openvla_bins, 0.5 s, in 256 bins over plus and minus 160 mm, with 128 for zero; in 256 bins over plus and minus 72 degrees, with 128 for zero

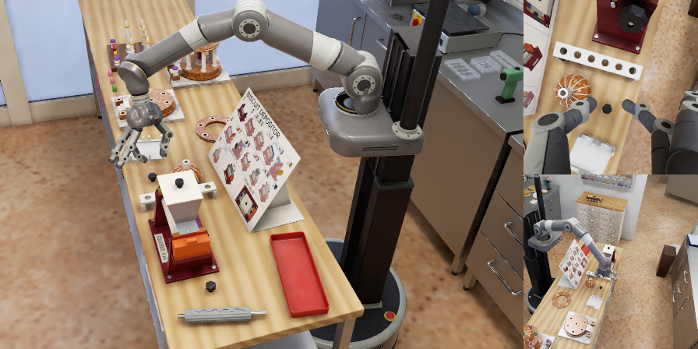R -356 -67 1920, 12 91 40, -85 30 -44, 43, tips 0 -36 176, 30 121 160, 0 30 178, -30 124 157. Base. Camera 1333, 5 -77 -64

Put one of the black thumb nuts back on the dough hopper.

115 155 184 124 127 123 69 128 130 128 128 126 130 128 128 128 128 128 128 128 128 128
